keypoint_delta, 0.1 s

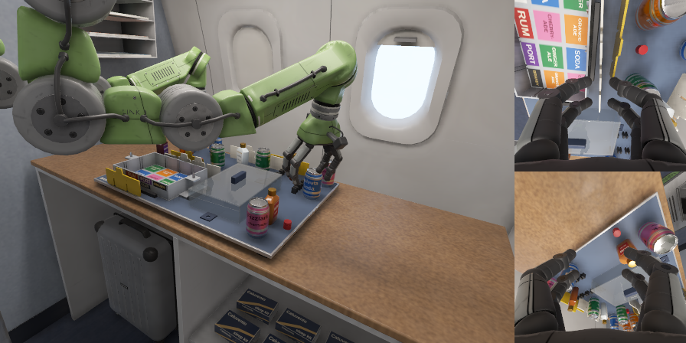R 139 270 662, -7 98 16, -92 0 -38, 69, tips 18 -43 146, 18 43 147, -18 43 147, -18 -43 147. L -182 301 950, -1 100 0, 46 0 89, 24, tips 18 20 147, 18 -20 146, -18 -20 146, -18 20 146. Base. Camera 435, 2 38 93, 100 -5 0

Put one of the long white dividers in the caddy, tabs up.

R500500500503500502495500498i500500500m500500500r500500500 L501515499504501505500501497t500500500i500500500m500500500r500500500 B500500500
